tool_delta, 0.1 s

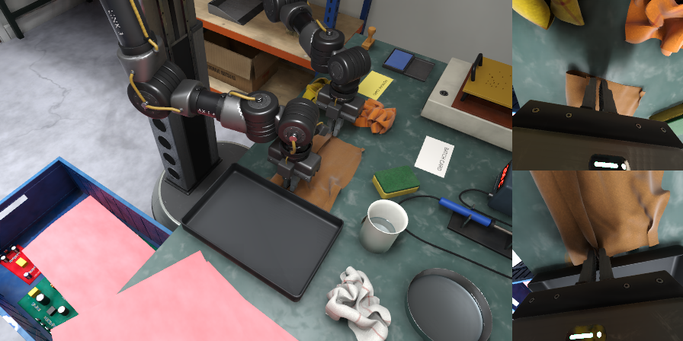R 84 711 509, 0 100 0, 82 0 -57, 8. L 213 712 693, 0 100 0, 82 0 -57, 8. Base. Camera 741, 0 79 61, 100 0 0

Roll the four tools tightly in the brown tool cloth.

R501504500500500500510 L500503500500500500510 B500500500
